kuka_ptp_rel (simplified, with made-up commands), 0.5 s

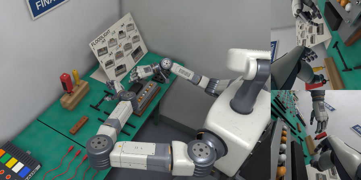R joints 34 27 -25 91 82 -49 -68, 649 -88 102, 56 39 -73, 12 84 53, 15, tips 15 26 124, 15 68 125, 6 44 74, -10 40 66, -21 39 59. L joints 86 38 -101 108 11 -52 24, 661 96 143, 78 33 -53, -44 89 -10, 57, tips 15 -11 124, 21 -83 125, 4 -84 125, -12 -84 122, -27 -86 109. Torso joints 618. Base. Camera -15 653 1068, 45 -52 -72, -75 -66 0

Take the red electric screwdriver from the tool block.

R: GRIP(14.4)
L: PTP_REL {A1 -3.20, A2 1.34, A3 -0.21, A4 -17.18, A5 -21.92, A6 19.34, A7 -0.06}
L: SET_thumb({thumb_x -0.2, thumb_y 4.0, thumb_z 0.0})
L: SET_index({index_x 0.0, index_y -1.9, index_z 0.0})
